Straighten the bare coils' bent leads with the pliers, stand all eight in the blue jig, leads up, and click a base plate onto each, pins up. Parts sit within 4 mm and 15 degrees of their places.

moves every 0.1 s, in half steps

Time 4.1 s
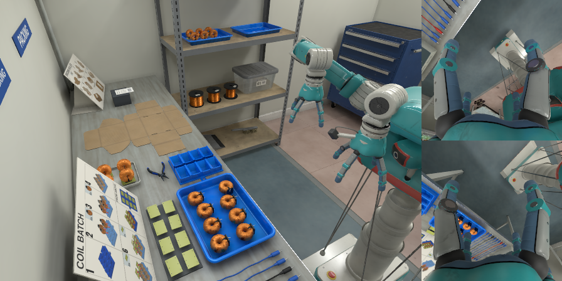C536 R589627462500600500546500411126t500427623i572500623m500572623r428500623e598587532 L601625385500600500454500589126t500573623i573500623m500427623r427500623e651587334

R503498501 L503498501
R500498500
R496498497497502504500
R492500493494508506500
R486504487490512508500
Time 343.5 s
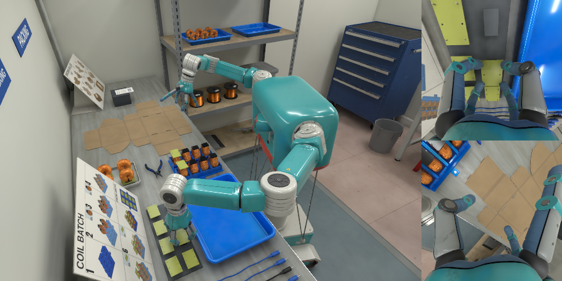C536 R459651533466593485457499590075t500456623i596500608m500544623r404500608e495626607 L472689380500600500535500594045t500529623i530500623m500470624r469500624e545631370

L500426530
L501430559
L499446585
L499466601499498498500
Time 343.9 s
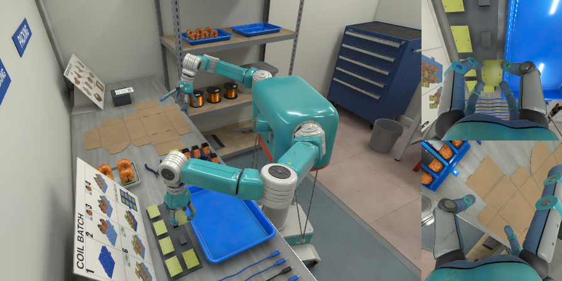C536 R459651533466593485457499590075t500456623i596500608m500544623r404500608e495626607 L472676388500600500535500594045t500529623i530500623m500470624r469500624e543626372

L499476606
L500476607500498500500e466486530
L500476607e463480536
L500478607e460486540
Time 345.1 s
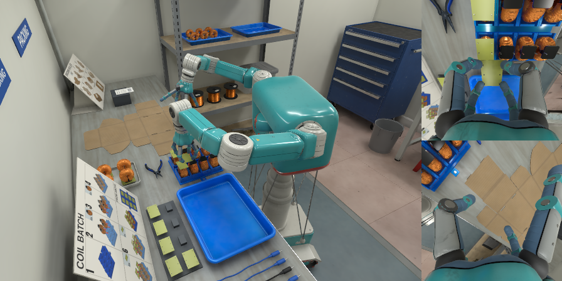C536 R459651533466593485457499590075t500456623i596500608m500544623r404500608e495626607 L471669460501600499533500594045t500529623i530500623m500470624r469500624e517622404

L499500590
L501498572
L502500549
L501500531
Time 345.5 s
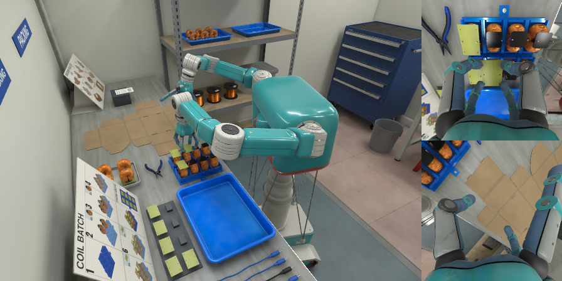C536 R459651533466593485457499590075t500456623i596500608m500544623r404500608e495626607 L471670476501600499533500594045t500529623i530500623m500470624r469500624e512622417

L502498515
hold
hold
hold
hold
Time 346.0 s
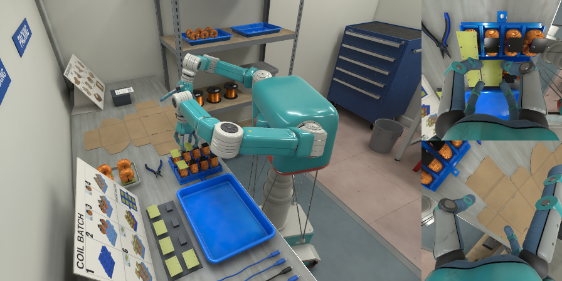C536 R459651533466593485457499590075t500456623i596500608m500544623r404500608e495626607 L471670478500600500533500594045t500529623i530500623m500470624r469500624e512622418

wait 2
L494506517
L484516534
L484524541
L485526536
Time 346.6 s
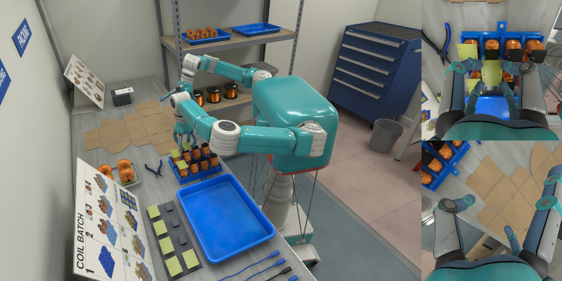C536 R459651533466593485457499590075t500456623i596500608m500544623r404500608e495626607 L468673483501600500533500594045t500529623i530500623m500470624r469500624e510624425

L491522525
L494516515501502502500
hold
L501500502
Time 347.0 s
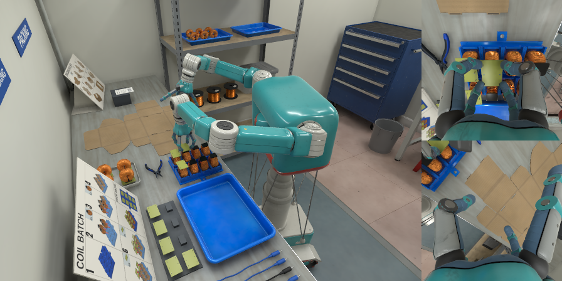C536 R459651533466593485457499590075t500456623i596500608m500544623r404500608e495626607 L466677487500600500534500594045t500529623i530500623m500470624r469500624e509626428

hold
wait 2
L502498499
L502500499
L502504499
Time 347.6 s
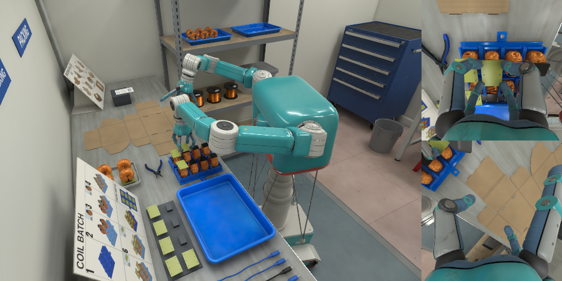C536 R459651533466593485457499590075t500456623i596500608m500544623r404500608e495626607 L466678487500600500534500594045t500529623i530500623m500470624r469500624e509626428

L502506499
L503506501
L503504501
L503504501
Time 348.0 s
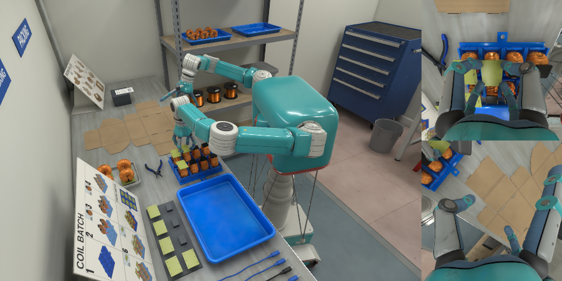C536 R459651533466593485457499590075t500456623i596500608m500544623r404500608e495626607 L466679487500600500534500594045t500529623i530500623m500470624r469500624e509627428

L502506499
L502506499
L503506501
L501504502
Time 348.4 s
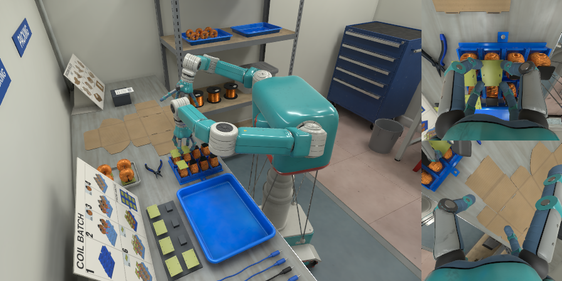C536 R459651533466593485457499590075t500456623i596500608m500544623r404500608e495626607 L466681487500600500534500594045t500529623i530500623m500470624r469500624e509628428

L503496501
hold
hold
hold
hold
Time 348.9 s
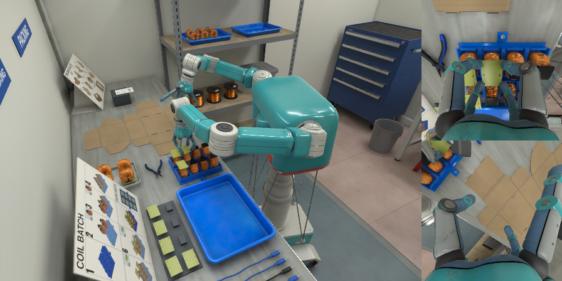C536 R459651533466593485457499590075t500456623i596500608m500544623r404500608e495626607 L467681487500600500534500594045t500529623i530500623m500470624r469500624e509628428

L500498500
hold
L501502502
L502508504
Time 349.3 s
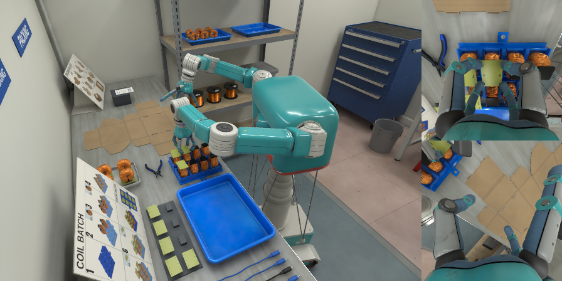C536 R459651533466593485457499590075t500456623i596500608m500544623r404500608e495626607 L466681487500600500534500594045t500529623i530500623m500470624r469500624e509628428

L504512503
L504516503
L501518502
L501522502
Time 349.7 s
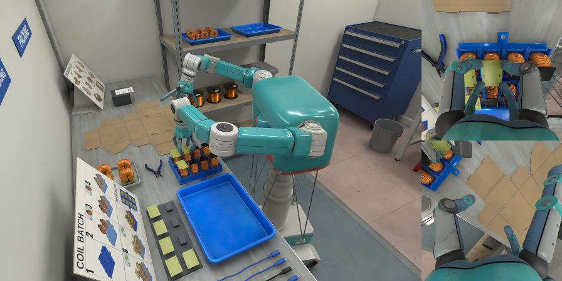C536 R459651533466593485457499590075t500456623i596500608m500544623r404500608e495626607 L467681487500600500534501594045t500529623i530500623m500470623r469500623e509628428

L501528502
L501530502
hold
L501526502
